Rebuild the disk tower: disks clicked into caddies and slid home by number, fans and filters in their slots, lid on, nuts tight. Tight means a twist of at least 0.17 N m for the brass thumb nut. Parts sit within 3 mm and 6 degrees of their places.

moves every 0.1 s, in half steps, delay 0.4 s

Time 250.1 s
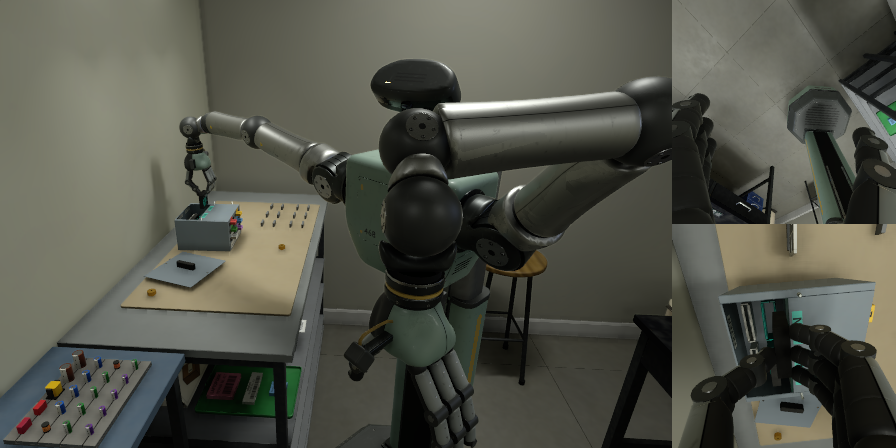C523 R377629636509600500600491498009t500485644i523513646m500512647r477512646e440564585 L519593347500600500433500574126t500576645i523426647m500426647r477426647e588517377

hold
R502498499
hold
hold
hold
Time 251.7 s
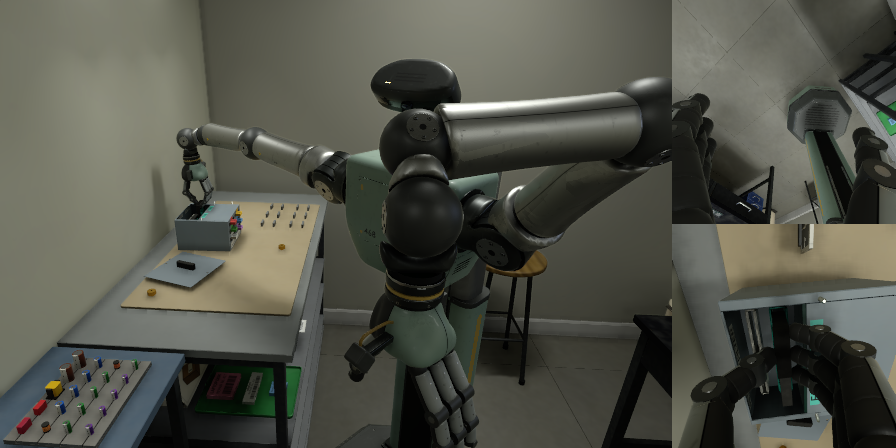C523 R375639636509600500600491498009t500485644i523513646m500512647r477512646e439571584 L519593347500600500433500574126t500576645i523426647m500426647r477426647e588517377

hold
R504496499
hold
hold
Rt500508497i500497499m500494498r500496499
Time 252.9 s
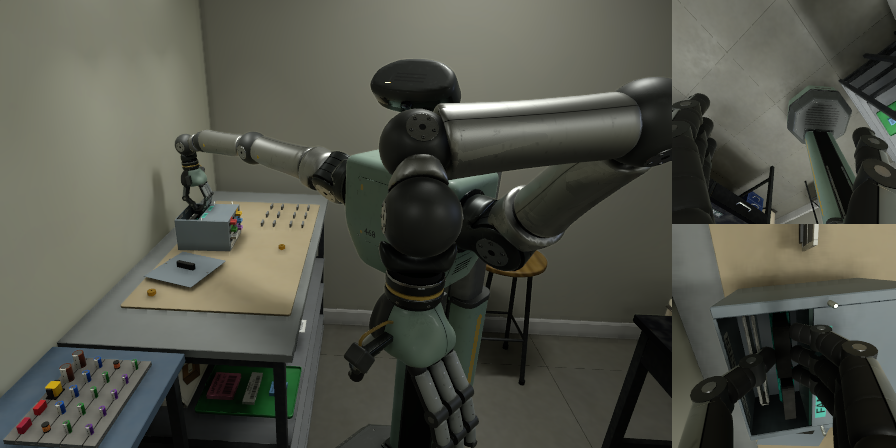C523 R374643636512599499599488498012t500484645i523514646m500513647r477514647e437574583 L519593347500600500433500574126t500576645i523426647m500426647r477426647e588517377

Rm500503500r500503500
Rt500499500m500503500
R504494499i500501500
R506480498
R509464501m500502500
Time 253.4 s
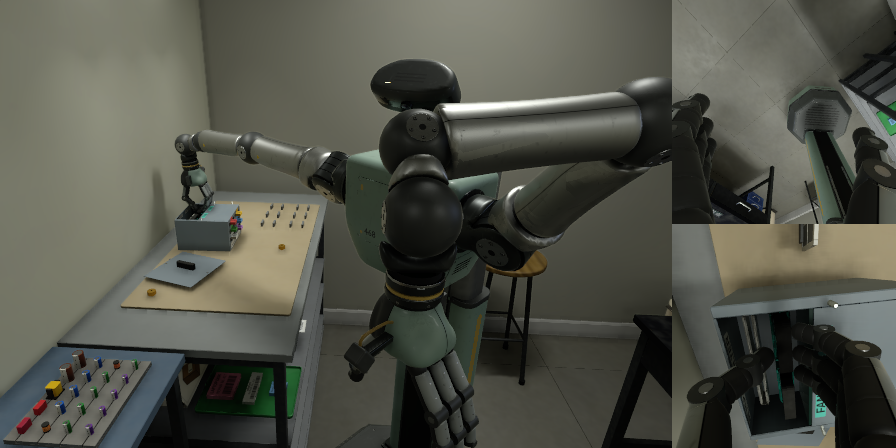C523 R374643636512599499599488498017t500481645i523516646m500516647r477516647e437574583 L519593347500600500433500574126t500576645i523426647m500426647r477426647e588517377

R519450509m500500499
R532446515e517516522
R533464517
R527486513
R521494508
R519494509
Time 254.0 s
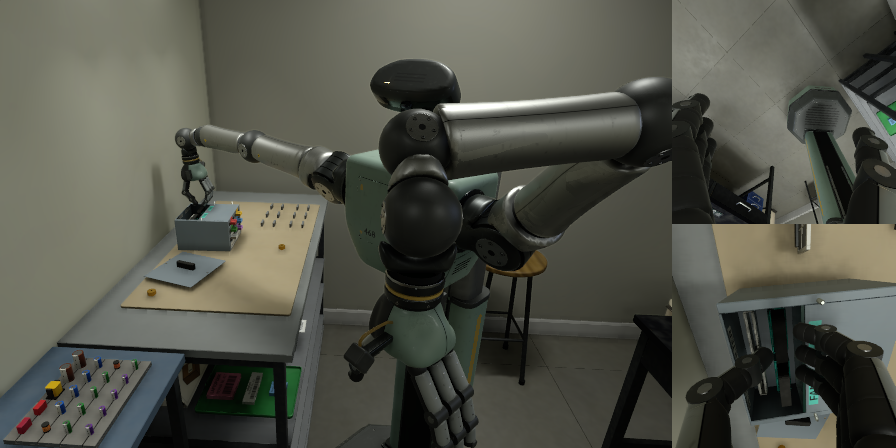C523 R375637637512599499599488498020t500481645i523517646m500518647r477517647e439573585 L519593347500600500433500574126t500576645i523426647m500426647r477426647e588517377

R521492508
R521492506
R519492509e506490506 Le498500501
R520492511e507482508
R522494510
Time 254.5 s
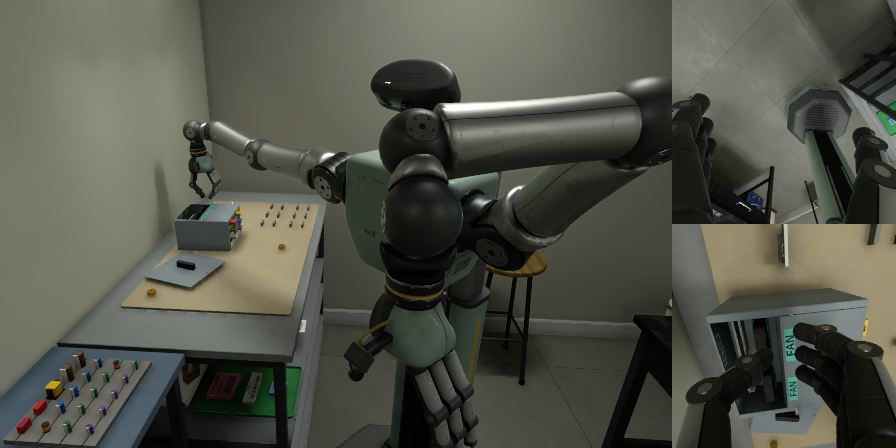C523 R381632641512599499599488498019t500481645i523517646m500518646r477517647e442581588 L519593347500600500433500574126t500576645i523426647m500426647r477426647e588517377

R521494508
R524494511
R545502524e523444514
R571508539e528430516
R573506538e523446512
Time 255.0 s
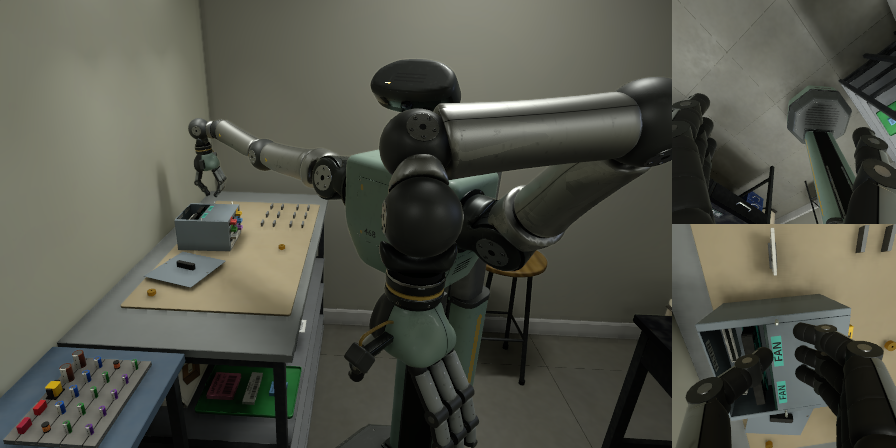C523 R385631643512599499599488498019t500481645i523517646m500518646r477517647e445580591 L519593347500600500433500574126t500576645i523426647m500426647r477426647e588517377

R555504529
R528502514
R508500504
R502500499
hold
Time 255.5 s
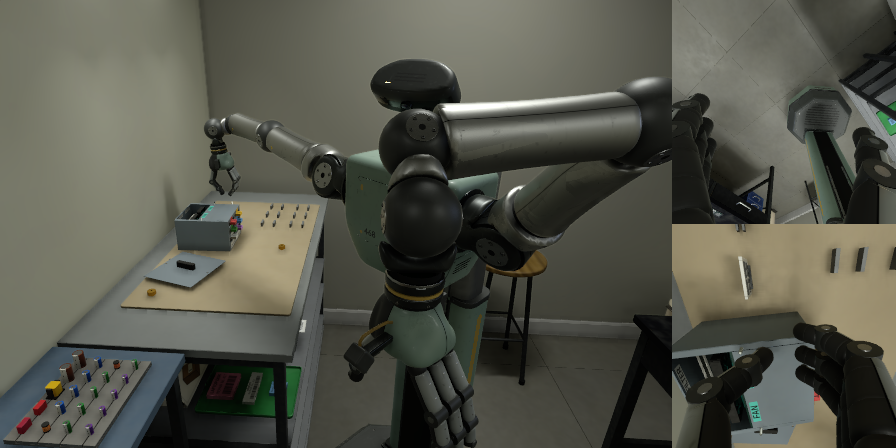C523 R398632651512599499599488498019t500481645i523517646m500518646r477517647e451566594 L519593347500600500433500574126t500576645i523426647m500426647r477426647e588517377

hold
B495496504
B486489511
B476480519
B467472526
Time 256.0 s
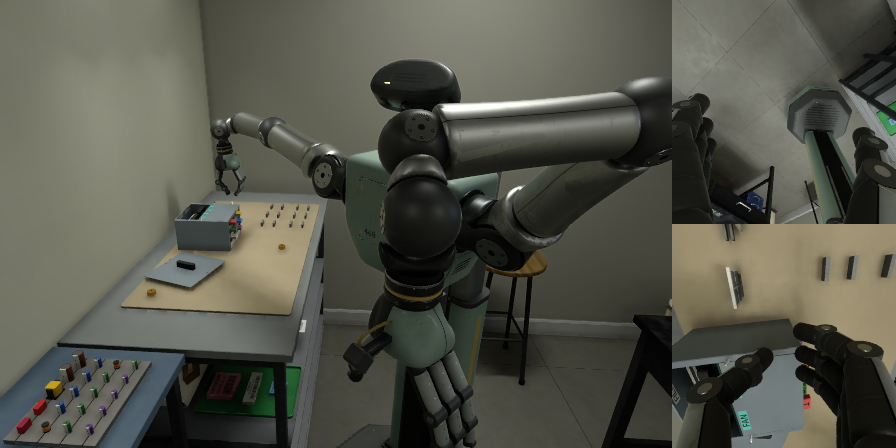C523 R401633653512599499599488498019t500481645i523517646m500518646r477517647e452564595 L519593347500600500433500574126t500576645i523426647m500426647r477426647e588517377

B460466532
B456462535
B454460537
B453460538
B456463536
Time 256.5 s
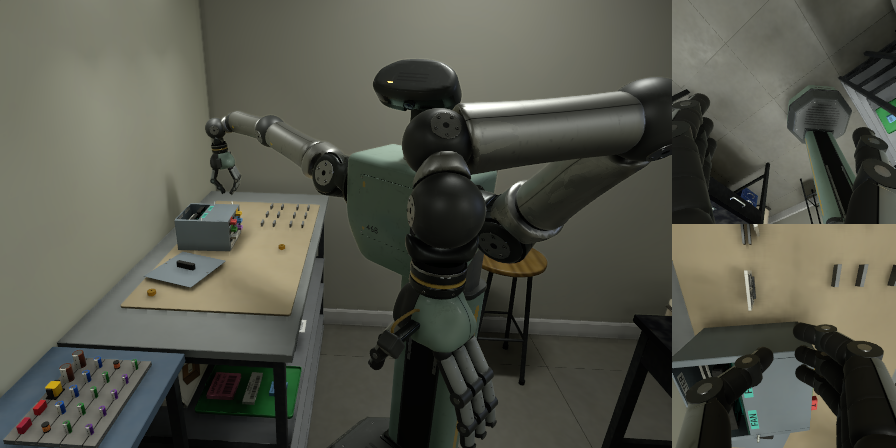C523 R395632655512599500599488503019t500481645i523517646m500518646r477517647e448564601 L529593357500600500429500571126t500576645i523426647m500426647r477426647e597517391

B461467532
B467472527
B475479520
B486488512
hold
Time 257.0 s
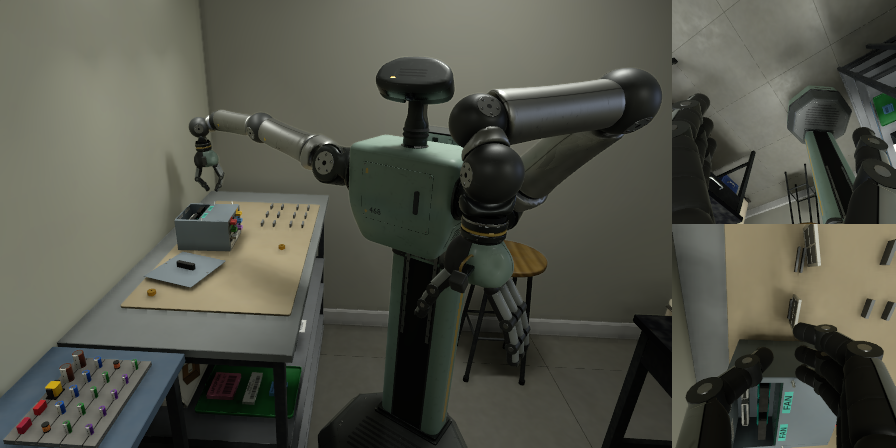C523 R377633665512599501598488517019t500481645i523517646m500518646r477517647e437564618 L550593388500600500420500560126t500576645i523426647m500426647r477426647e613517430

R504494492502500499500
R504494492
hold
hold
hold
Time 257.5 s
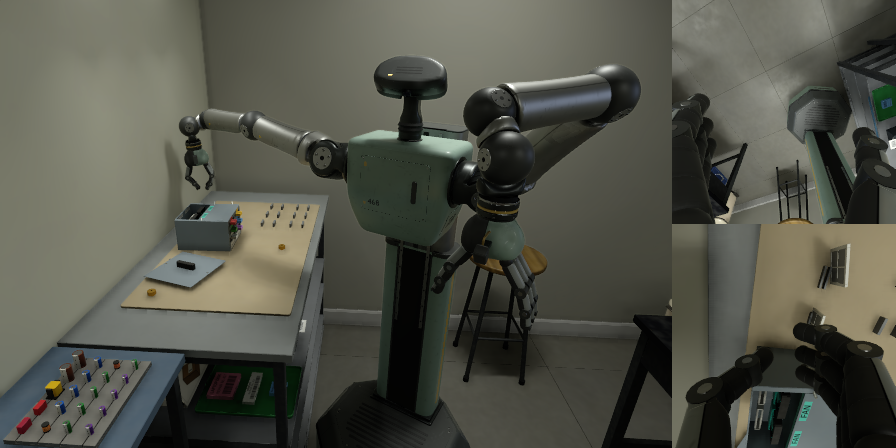C523 R368633669512599502597488523019t500481645i523517646m500518646r477517647e431564625 L559592403500600499416500555126t500576645i523426647m500426647r477426647e619517448

hold
hold
hold
hold
R511506509503530503500
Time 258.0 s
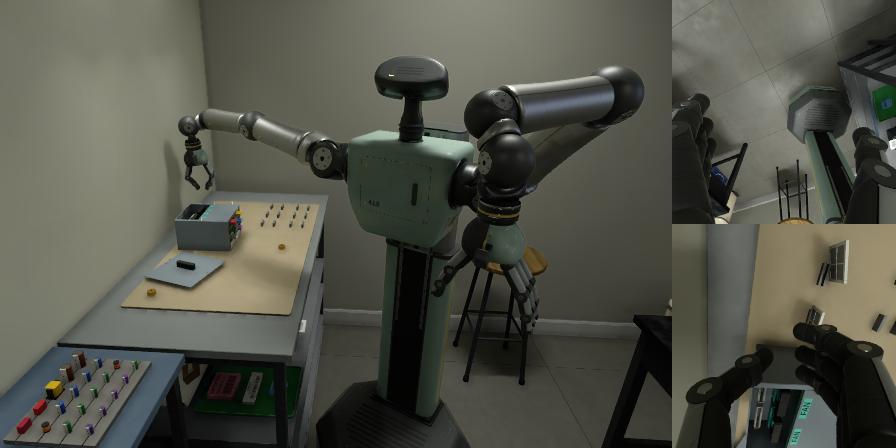C523 R368633668512599502597488523019t500481645i523517646m500518646r477517647e431564624 L559593402500600500417500555126t500576645i523426647m500426647r477426647e619517448

R520514517506562505500
R526516523506582506500
R527518525507590508500
R527518525507594508500
R527520525504596507500
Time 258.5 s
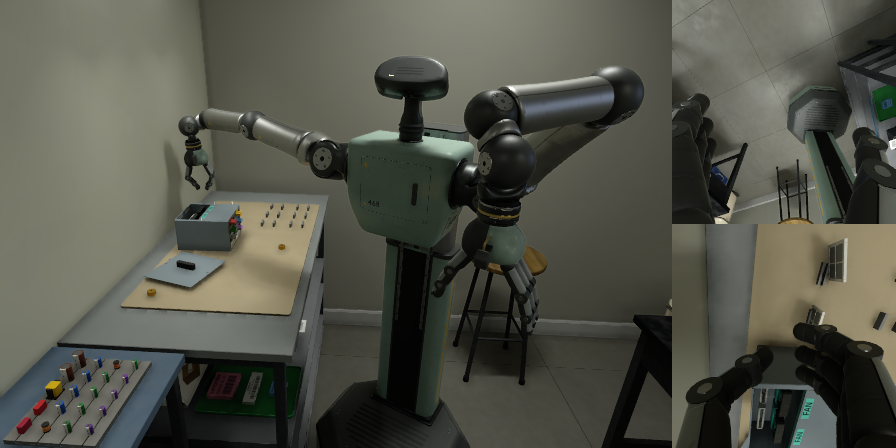C523 R369633668512599503598488514019t500481645i523517646m500518646r477517647e431564624 L559593402500600500417500555126t500576645i523426647m500426647r477426647e619517448

R527518525504594507500
R527520525504594505500
R527518527502596506500e510488505
R527518527500594506500
R527518527500596506500
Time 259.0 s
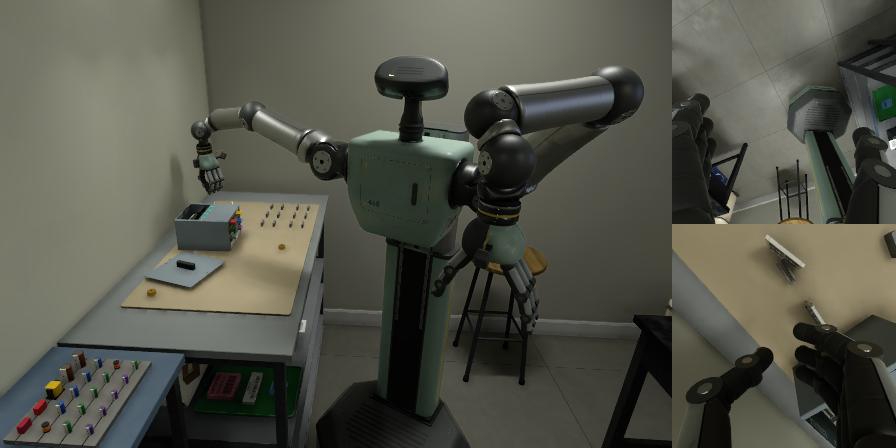C523 R375639675507600501576495435019t500481645i523517646m500518646r477517647e432555622 L559593402500600500417500555126t500576645i523426647m500426647r477426647e619517448

R527520525500594506500
R527518525499594504500
R529520527497596503500
R528520529497596503500
R527520525497592503500
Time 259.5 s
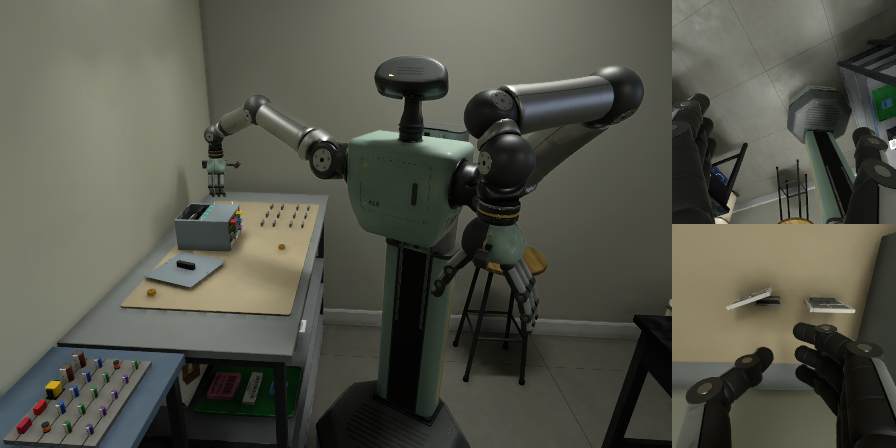C523 R382645682501600499495499400019t500481645i523517646m500518646r477517647e436551624 L559593402500600500417500555126t500576645i523426647m500426647r477426647e619517448

R524516524495584504500
R522512518495570504500
R514508512499540503500
R506500505500514500500
hold
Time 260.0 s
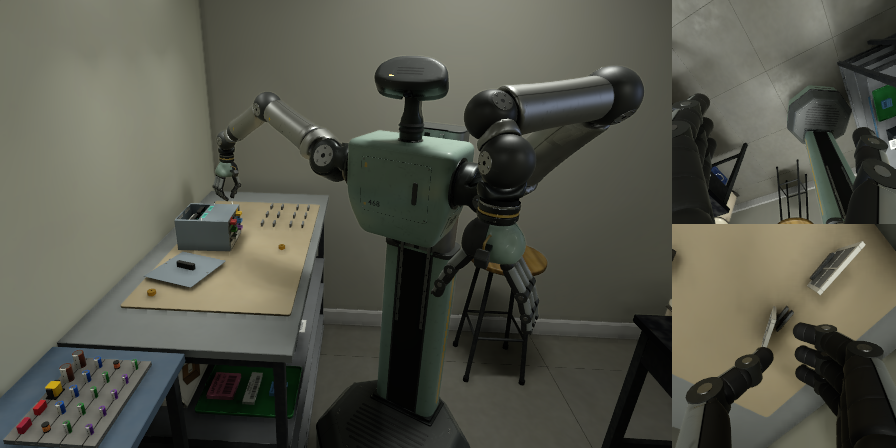C523 R388651689496600498419496442019t500481645i523517646m500518646r477517647e443549631 L559593402500600500417500555126t500576645i523426647m500426647r477426647e618517448

R502498499
hold
hold
R503498501
hold
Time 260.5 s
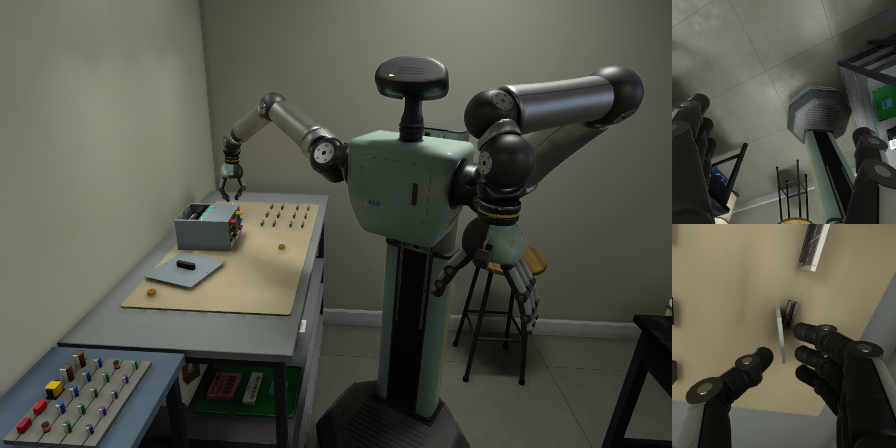C523 R391653692494600497404494473019t500481645i523517646m500518646r477517647e447550634 L559593402500600500417500555126t500576645i523426647m500426647r477426647e618517448

hold
R503512501
R503526501
R502532499
R503526501
R502516499
R502504499503500501500
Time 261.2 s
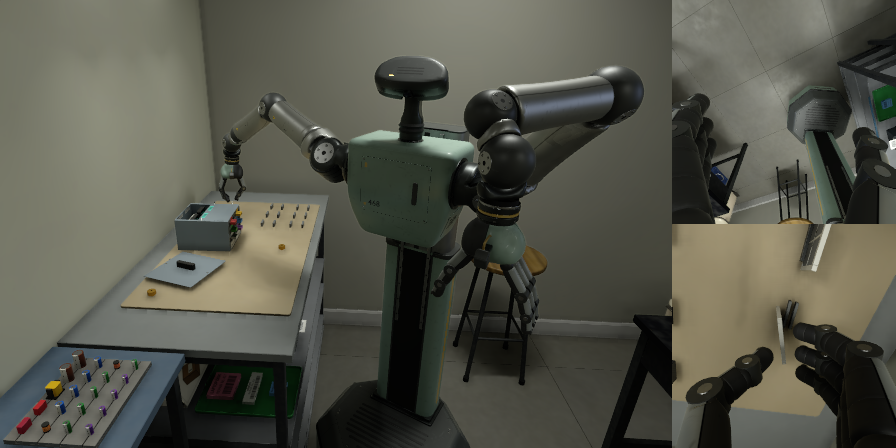C523 R391654692494600497404494472019t500481645i523517646m500518646r477517647e446551634 L559593402500600500417500555126t500576645i523426647m500426647r477426647e618517448

hold
R503496501500500500500
hold
hold
Rt500502500i500499500r500498500
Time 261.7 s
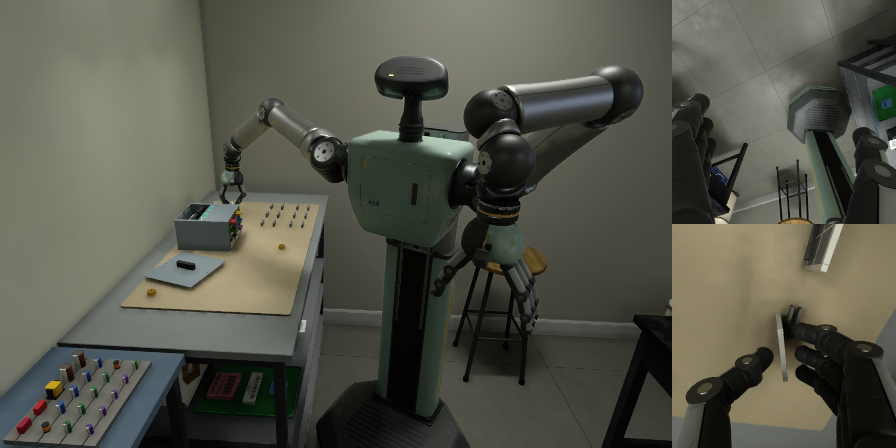C523 R391660692494600498404494472019t500481645i523517646m500518646r477517647e446555635 L559593402500600500417500555126t500576645i523426647m500426647r477426647e618517448

Rt500505500i500496500m500496500r500495500
hold
Rt500505500i500496500r500495500
Rt500505500i500496500m500496500r500495500
Rt500505500i500496500m500496500r500495500
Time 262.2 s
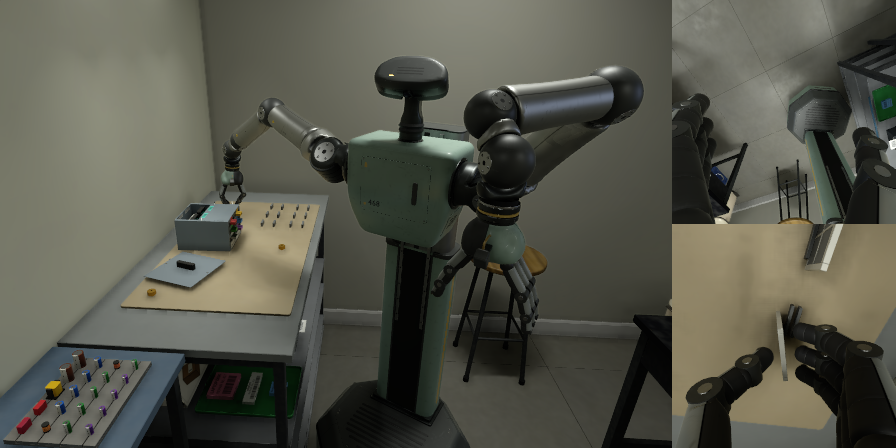C523 R391660692494600498404494472019t500481645i523517646m500518646r477517647e446555635 L559593402500600500417500555126t500576645i523426647m500426647r477426647e618517448

Rt500505500i500496500r500495500
Rt500505500i500495500m500496500r500495500
Rt500503500i500495500m500496500r500495500
Rt500499500i500501500r500500499
Rt500500499i500501499m500496500r500500499
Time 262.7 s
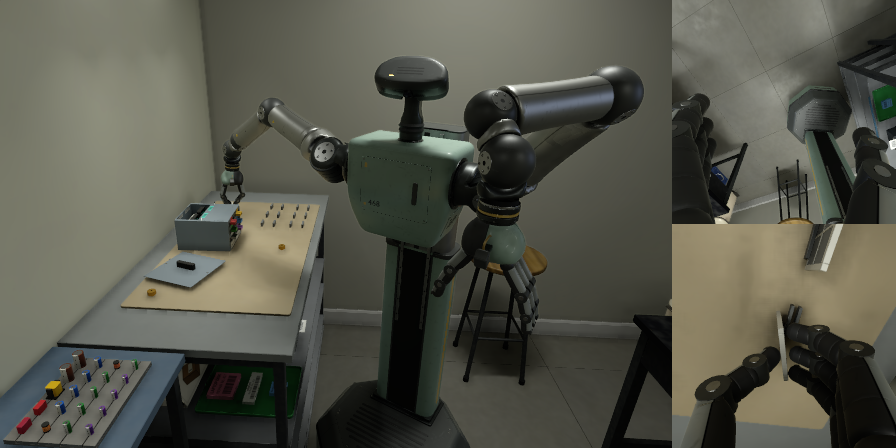C523 R391660692494600498404494472006t500488645i523511646m500512646r477510647e445555635 L559593402500600500417500555126t500576645i523426647m500426647r477426647e618517448

Rt500500499m500498500
Rt500506498i500496499m500499500r500496499
Rt500509497i500495499m500498499r500494499
R504494501i500495499
R503476501e497486490
R499452498m500497498
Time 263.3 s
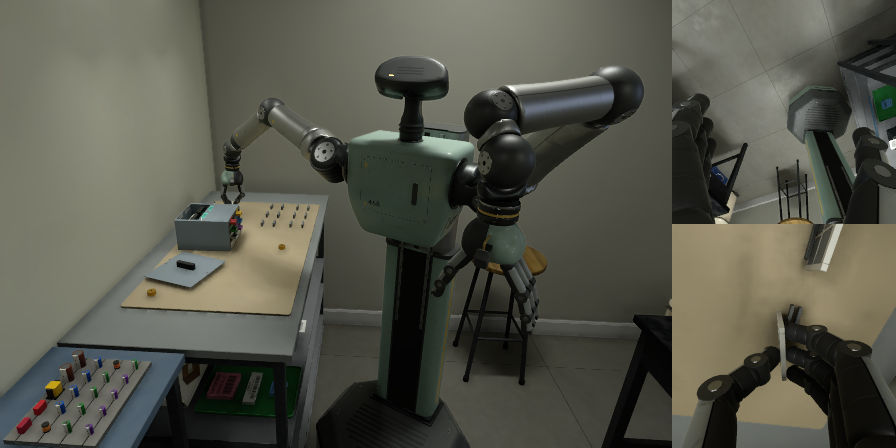C523 R391660692494600498404494472002t500488645i523510646m500508647r477508647e446555635 L559593402500600500417500555126t500576645i523426647m500426647r477426647e618517448

R489428485500504500500i500495499
R473412468500508500500
R462404459500510500500
R455404451498512501500
R452408446498512501500
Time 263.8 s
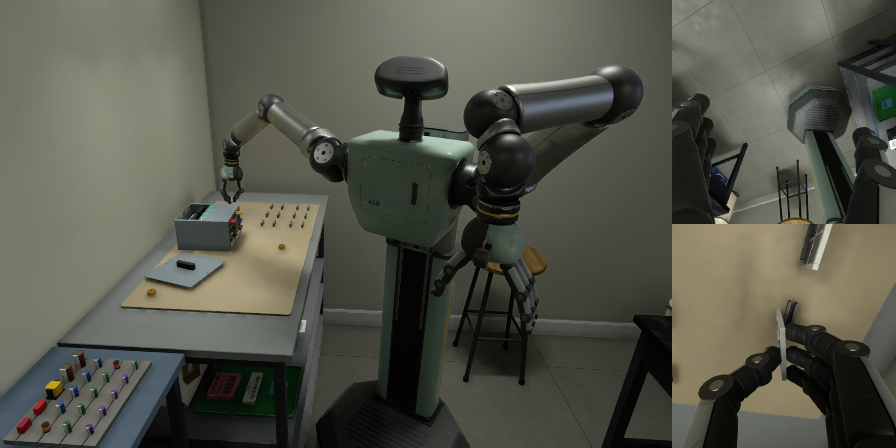C523 R390653691494600498404494472001t500490645i523509647m500508646r477507647e445551634 L559593402500600500417500555126t500576645i523426647m500426647r477426647e618517448

R451416438500514500500
R450432421500514500500
R451452409498514501500
R456476399498512501500
R465496394501512502500e488468447
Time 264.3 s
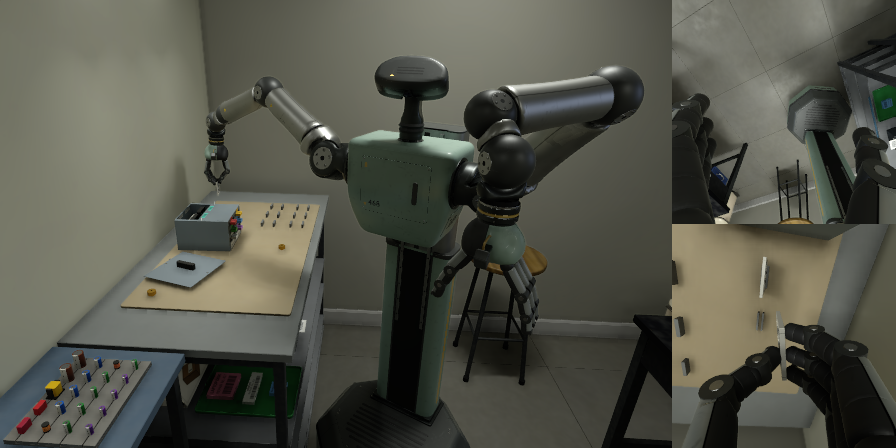C523 R378628678494600499402494483001t500489645i523509647m500508646r477507647e445537625 L559593402500600500417500555126t500576645i523426647m500426647r477426647e618517448

R484514394501512502500t500507497m500498500r500495498e493468452
R503526401498512501500e503472463
R516528422498510501500
R522524449498506501500
R516514476
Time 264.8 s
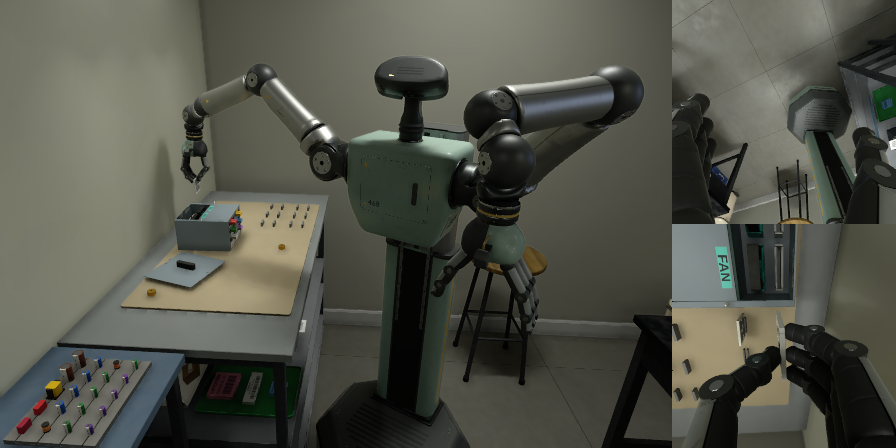C523 R366621652494600501400494495001t500489645i523509647m500508646r477507647e442526611 L559593402500600500417500555126t500576645i523426647m500426647r477426647e618517448

R509504495500502500500
hold
hold
R489508499504496505500
R479520500509492508500
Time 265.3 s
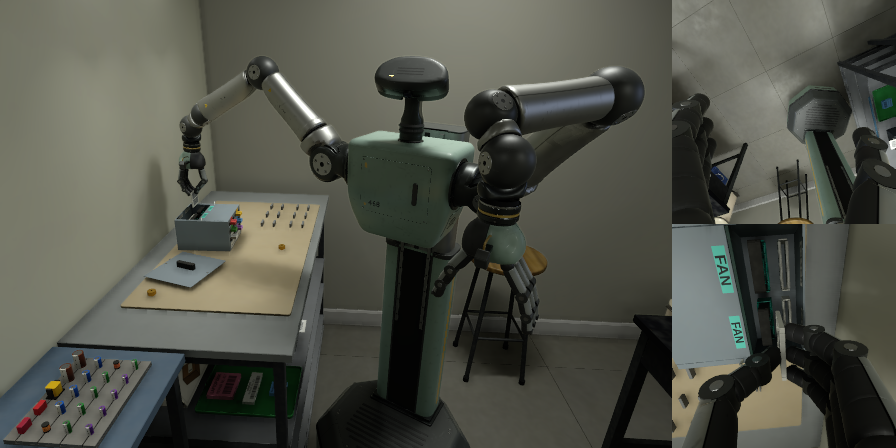C523 R370627636494600500400494502001t500489645i523509647m500508647r477507647e443521605 L559593402500600500417500555126t500576645i523426647m500426647r477426647e619517448

R485530498512494505500
R493534498511498503500
R499532496507500502500i500495498m500498499
R502524499
R504512501
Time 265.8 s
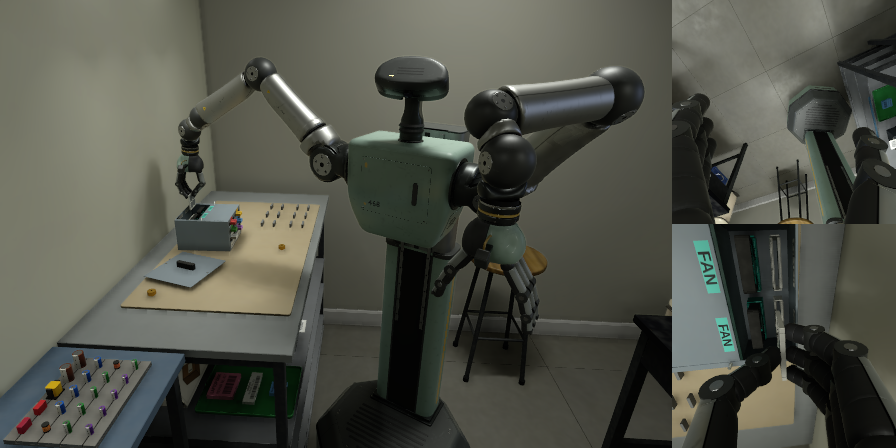C523 R367631636490599505400490498001t500489645i523509647m500508647r477507647e442522604 L559593402500600500417500555126t500576645i523426647m500426647r477426647e619517448

hold
hold
hold
hold
R503504501502500499500
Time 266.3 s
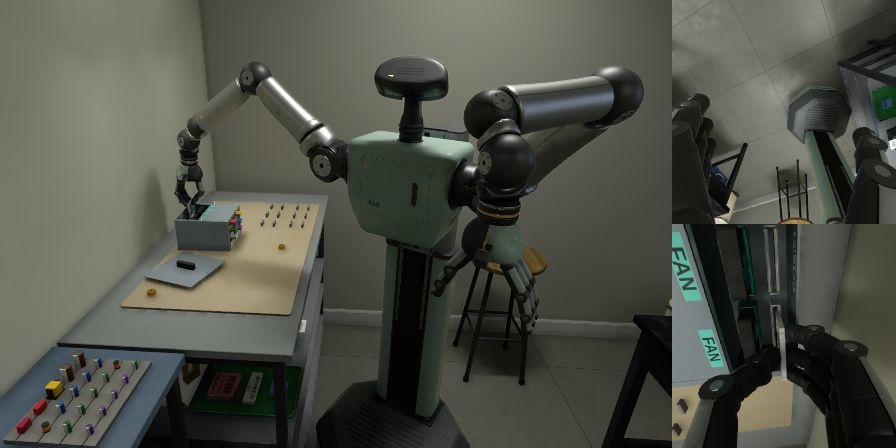C523 R366638636490599509401490498001t500489645i523508647m500508647r477507647e438525603 L559593402500600500417500555126t500576645i523426647m500426647r477426647e619517448

R504510501
R503508497
R503504495498500501500
R504504501495500504500
R508508506490498507500
R510510512487498510500t500506498i500494497r500494497
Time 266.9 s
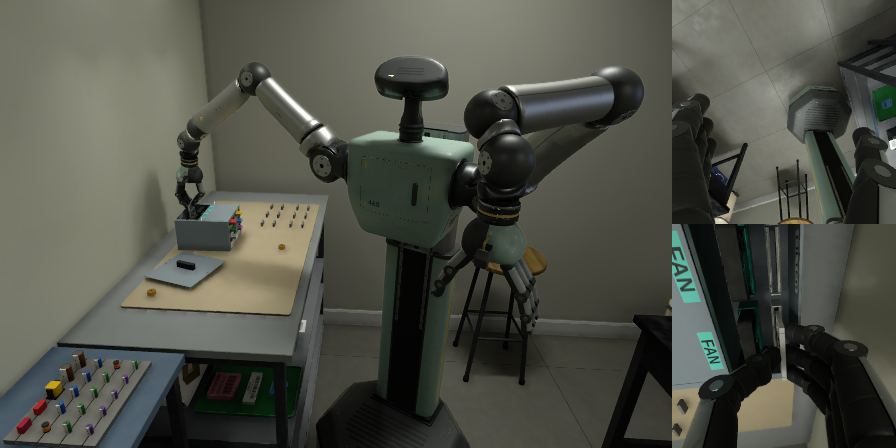C523 R366639636490599510401490498001t500489645i523508647m500508647r477507647e438525603 L559593402500600500417500555126t500576645i523426647m500426647r477426647e619517448

R512510511487500512500e519504534
R508506506492500509500e512500517
R504500501497500503500
R502498499
hold
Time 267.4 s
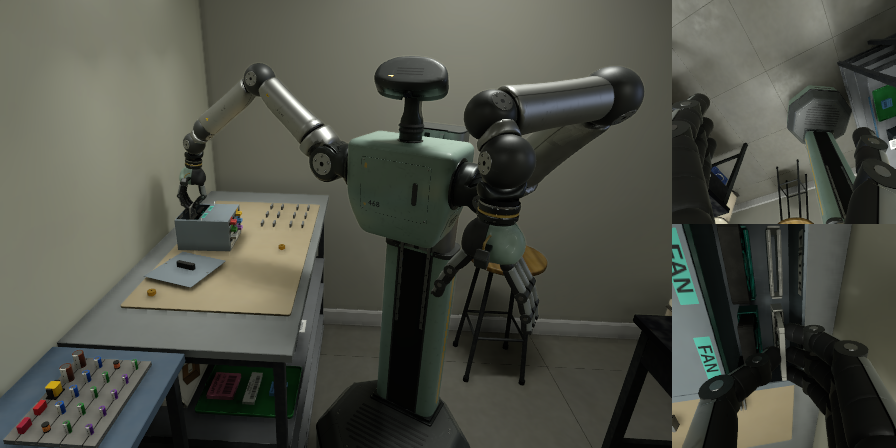C523 R367641636484599502401484498001t500489645i523508647m500508646r477506647e440526608 L559593402500600500417500555126t500576645i523426647m500426647r477426647e619517448

hold
hold
Rt500503499i500497499m500499500r500497499
Rt500501500i500500501m500499500r500499500
Rt500499500i500501500m500501500r500501500
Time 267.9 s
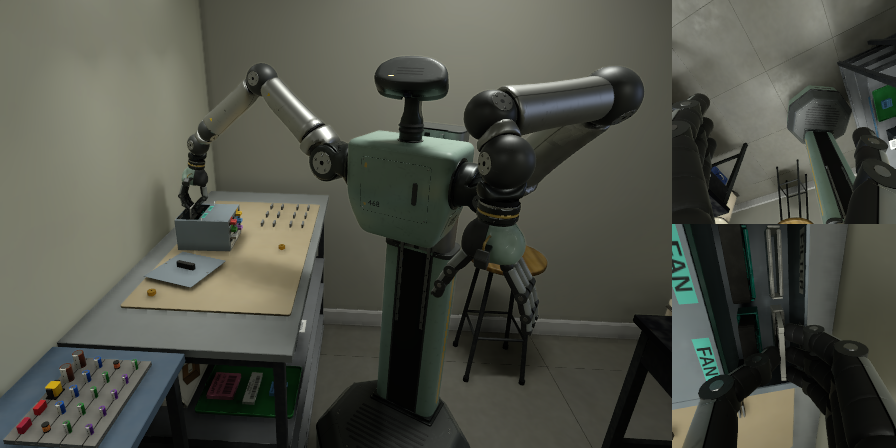C523 R367642637482598499402482499001t500489646i523508646m500508646r477506647e442526611 L559593402500600500417500555126t500576645i523426647m500426647r477426647e618517448

hold
Rt500499499i500501499m500502499r500501499
Rt500499500m500502500r500501500
Rt500495500i500504500m500504500r500504500
hold
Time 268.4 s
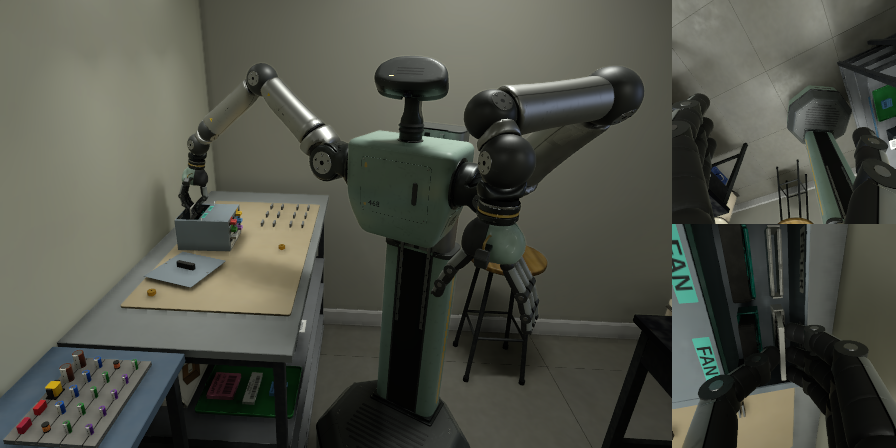C523 R367642637482598499402482499003t500488646i523509647m500509647r477507647e442526611 L559593402500600500417500555126t500576645i523426647m500426647r477426647e619517448

Rt500497500m500502500r500504500
Rt500500499i500501500m500501500r500503500
R503488501
R503470501
R510462512
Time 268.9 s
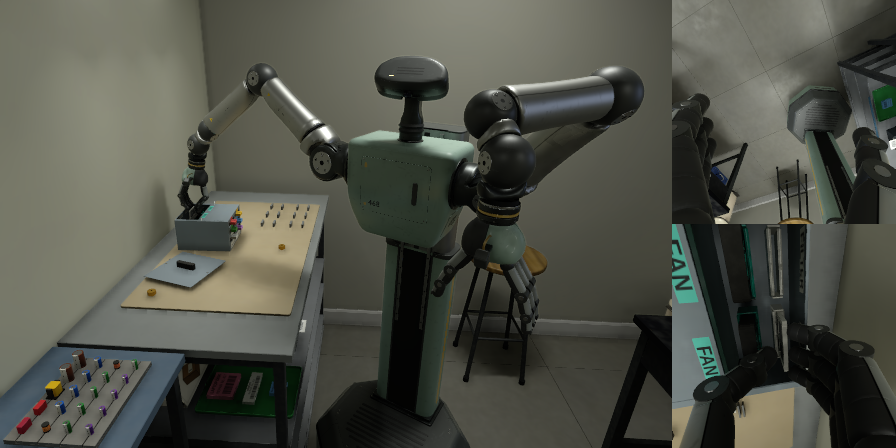C523 R367642637482598499402482499010t500484646i523512647m500512646r477511647e442526611 L559593402500600500417500555126t500576645i523426647m500426647r477426647e619517448

R527468532499502498500
R543478556501502496500
R555490577500504494500
R560502586500504492500t500501500e509508522
R561512588500504492500e503516524
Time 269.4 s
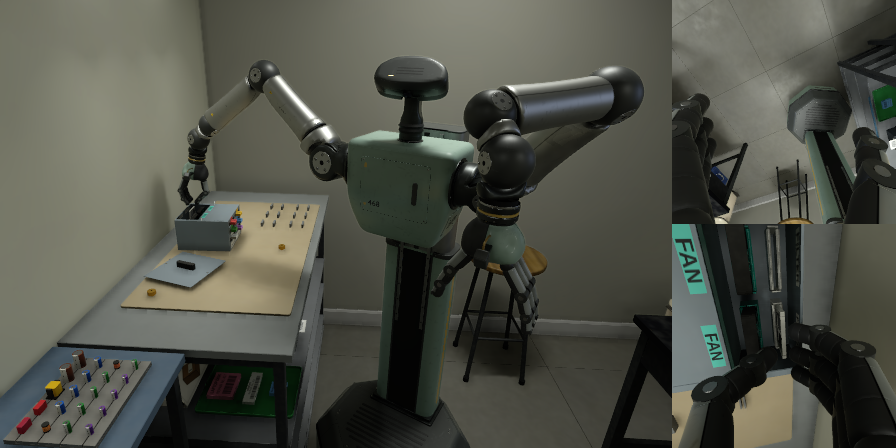C523 R368637638482598499402482499010t500485645i523513647m500513646r477513647e444524610 L559593402500600500417500555126t500576645i523426647m500426647r477426647e619517448

R552534572500504492500
R536564549500506492500
R522576531501504491500
R514564519502502493500
R509538510501502497500
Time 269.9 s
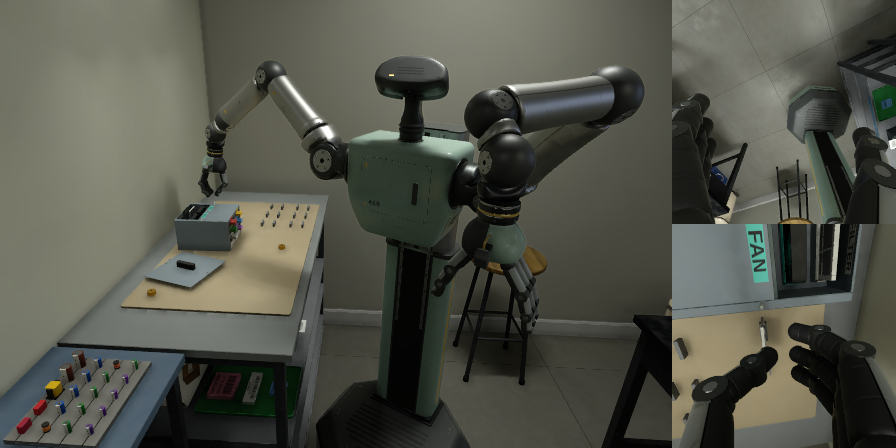C523 R383637660488599500401488502010t500485645i523513647m500513646r477513647e448524616 L559593402500600500417500555126t500576645i523426647m500426647r477426647e619517448

R505514503
R504498501
hold
hold
R503514501t500496500i500503500m500504500r500503500
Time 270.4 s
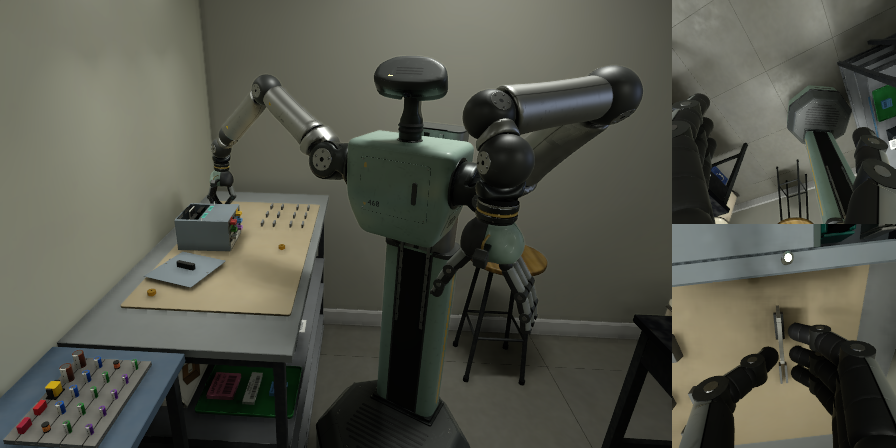C523 R387653666494600500400494505009t500486645i523513647m500513646r477513647e444535622 L559593402500600500417500555126t500576645i523426647m500426647r477426647e618517448

R503526501500502500500t500495500i500505500m500505500r500505500
R502530499
R502528499
R503516501
hold
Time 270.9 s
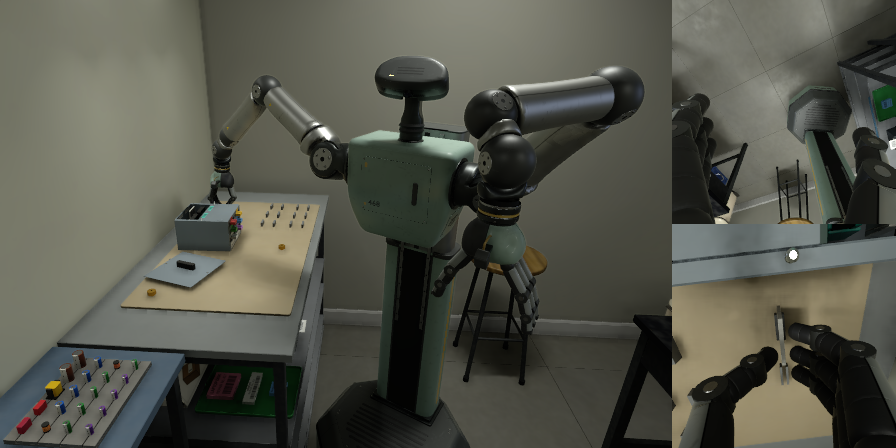C523 R387655666494600500400494505012t500484645i523514647m500514646r477514647e443536623 L559593402500600500417500555126t500576645i523426647m500426647r477426647e618517448

hold
hold
Rt500504500i500496500m500497500r500496500
Rt500505500i500495500m500495500r500494500
Rt500505500i500495500
Rt500505500i500495500m500495500r500494500
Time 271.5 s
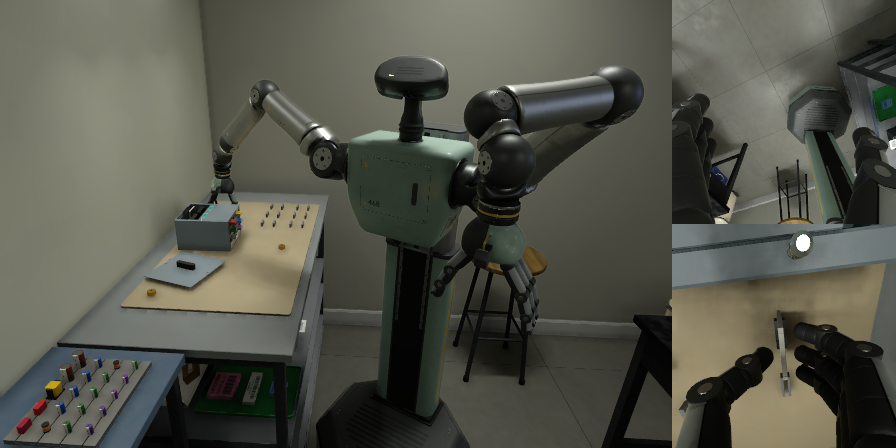C523 R387660666494600500400494506019t500481645i523518647m500518646r477518647e442539624 L559593402500600500417500555126t500576645i523426647m500426647r477426647e618517448

Rt500505500i500495500m500495500r500494500
Rt500505500i500495500m500495500r500494500
Rt500505500i500494500m500495500r500494499
Rt500505500i500494500m500495500r500495499
Rt500501499i500499499m500498500r500498499
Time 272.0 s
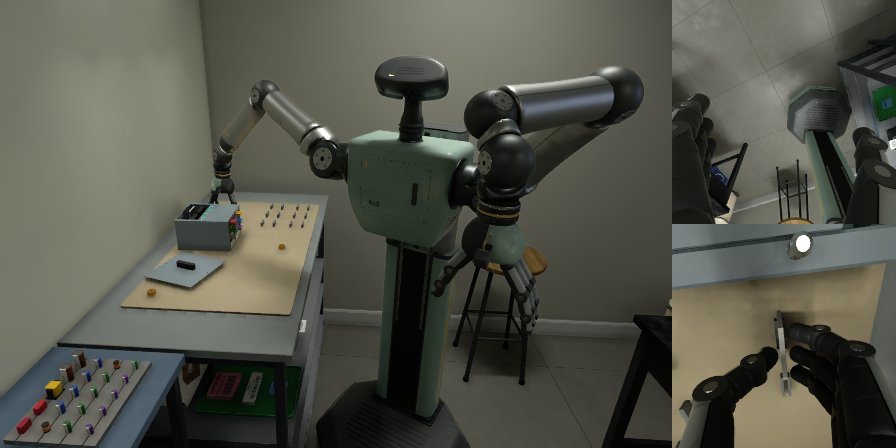C523 R387660666494600500400494506008t500486645i523512647m500512646r477512647e442539624 L559593402500600500417500555126t500576645i523426647m500426647r477426647e618517448

Rt500504498i500498499m500499499r500497499
Rt500508496i500497498m500498498r500496498
hold
R504486499m500497499r500495498
R504464499i500496498
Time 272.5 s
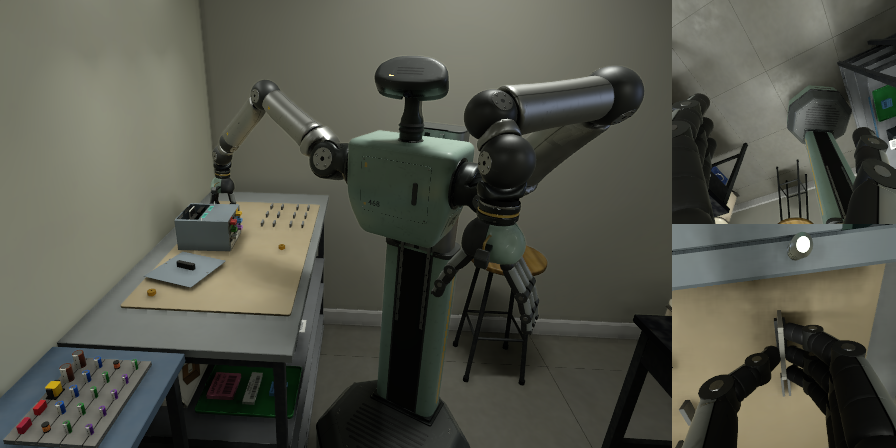C523 R387660666494600500400494506002t500488646i523508647m500508647r477507647e442539624 L559593402500600500417500555126t500576645i523426647m500426647r477426647e618517448

R503434501e511462482
R503408501e518450476
R501390497500498500500e525444473
R501382496e528444470
R487388485
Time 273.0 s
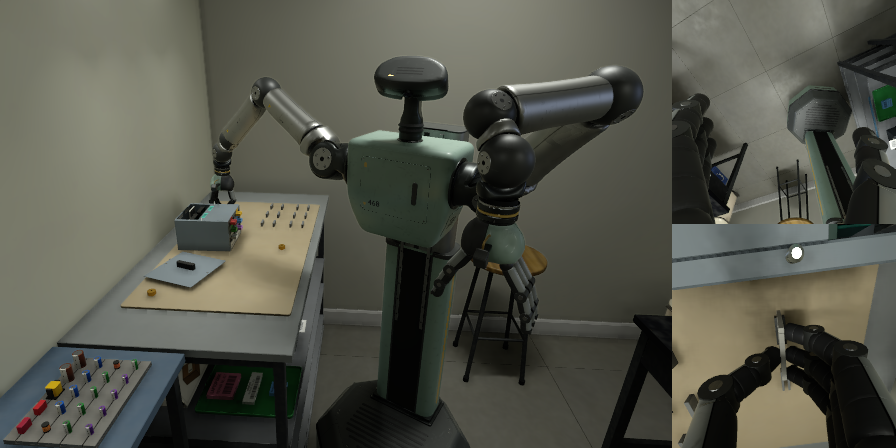C523 R387655666494600500400494506001t500489645i523508647m500508646r477507647e443537623 L559593402500600500417500555126t500576645i523426647m500426647r477426647e618517448

R465404463500498500500
R448434441
R435470420499498498500
R439500406
R453514395e474494458
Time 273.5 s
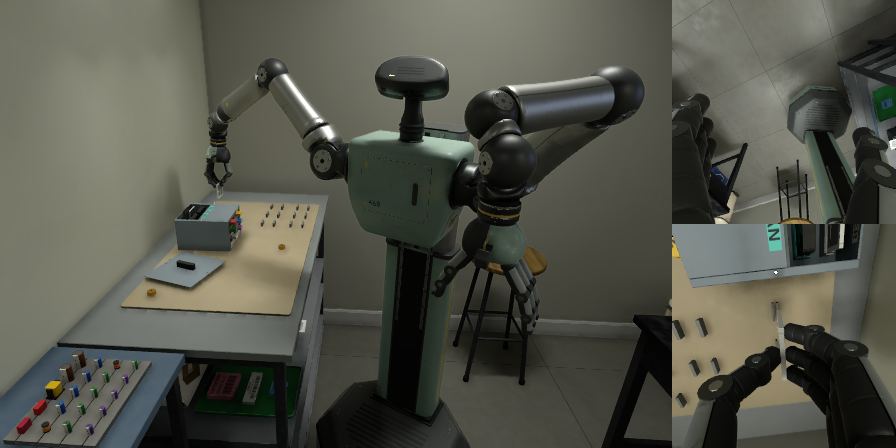C523 R385626663494600501400494505001t500489645i523508647m500508646r477507647e449523615 L559593402500600500417500555126t500576645i523426647m500426647r477426647e618517448

R472520391498498501500e486488460
R490524388e500490481
R498522400e508496504
R501516422e506502513
R500510454e502506512
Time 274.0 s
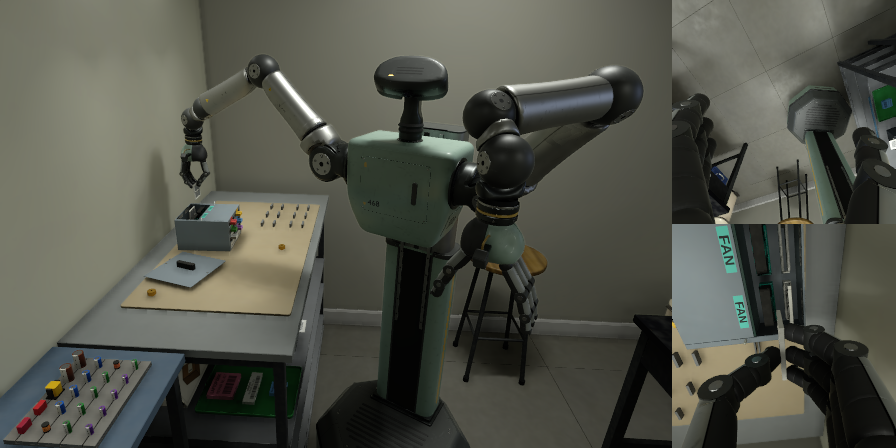C523 R370622639495600501400495503001t500489645i523508647m500508646r477507647e444519605 L559593402500600500417500555126t500576645i523426647m500426647r477426647e618517448

R501504483e500504506
Re501502502
R504498499
hold
R497502499504498501500
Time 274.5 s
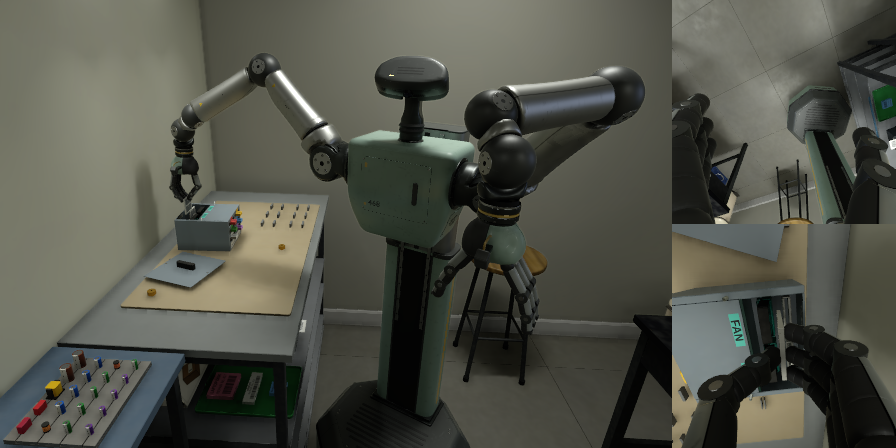C523 R369627618495600500400495503001t500489645i523508647m500508646r477507647e445519604 L559593402500600500417500555126t500576645i523426647m500426647r477426647e619517448

R485512498509494503500e482514497
R482524497513494502500e476520497
R488534495513498502500e473518487
R497534497511500501500e477514486
R502528499
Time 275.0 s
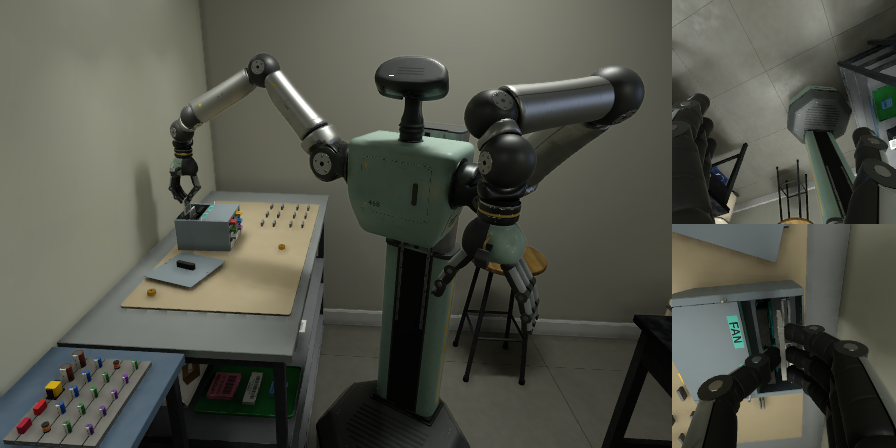C523 R368628617494600502400494501001t500489645i523508647m500508646r477507647e444519604 L559593402500600500417500555126t500576645i523426647m500426647r477426647e619517448

R504518501
hold
hold
R502498499
hold
